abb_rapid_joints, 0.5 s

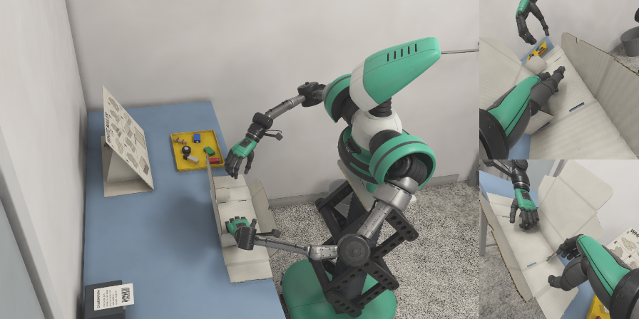R joints 10 64 -19 126 60 -44 8, 445 -178 951, 17 21 -96, 80 54 26, 52, tips 15 14 124, 21 80 126, 4 81 125, -13 81 122, -27 83 109. L joints 42 27 -42 73 90 -74 -73, 492 64 845, -2 -22 -97, 5 97 -22, 0, tips 64 -96 79, 23 -80 105, 5 -85 111, -14 -78 106, -31 -69 91. Torso joints 303. Base. Camera 815 1211 2150, -20 -76 -62, -97 23 3
T_ROB_R: MoveAbsJ [10.0,63.8,-19.0,126.0,60.0,-43.8,8.4], vmax, fine, tool0;
T_ROB_R: g_MoveTo 51.5;
T_ROB_R: Set_thumb [15.1,13.9,124.1];
T_ROB_R: Set_index [20.7,80.3,125.5];
T_ROB_R: Set_middle [3.7,80.5,125.0];
T_ROB_R: Set_ring [-12.6,81.0,121.6];
T_ROB_R: Set_little [-27.5,82.8,109.2];
T_ROB_L: MoveAbsJ [42.4,26.7,-41.7,73.0,90.2,-73.8,-73.4], vmax, fine, tool0;
T_ROB_L: g_MoveTo 0.0;
T_ROB_L: Set_thumb [64.5,-95.8,79.5];
T_ROB_L: Set_index [22.9,-80.4,104.9];
T_ROB_L: Set_middle [4.7,-84.8,110.9];
T_ROB_L: Set_ring [-13.5,-78.1,105.5];
T_ROB_L: Set_little [-31.4,-68.9,91.4];
Set_torso [302.5];
Set_base [0.0,0.0,0.0];

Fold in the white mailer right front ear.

T_ROB_R: MoveAbsJ [-31.7,44.1,4.5,136.1,12.2,-29.8,35.4], vmax, fine, tool0;
T_ROB_R: g_MoveTo 51.8;
T_ROB_R: Set_thumb [14.9,13.7,124.1];
T_ROB_R: Set_index [20.7,80.4,125.5];
T_ROB_R: Set_middle [3.7,79.8,125.0];
T_ROB_R: Set_ring [-12.6,80.8,121.6];
T_ROB_R: Set_little [-27.5,83.0,109.2];
T_ROB_L: MoveAbsJ [42.8,26.2,-42.1,71.1,89.8,-74.0,-73.5], vmax, fine, tool0;
T_ROB_L: Set_thumb [63.9,-95.4,79.3];
T_ROB_L: Set_index [22.9,-79.9,104.8];
T_ROB_L: Set_middle [4.1,-78.4,112.7];
T_ROB_L: Set_ring [-13.5,-78.0,105.5];
T_ROB_L: Set_little [-31.4,-68.8,91.3];
Set_base [0.0,0.1,0.0];
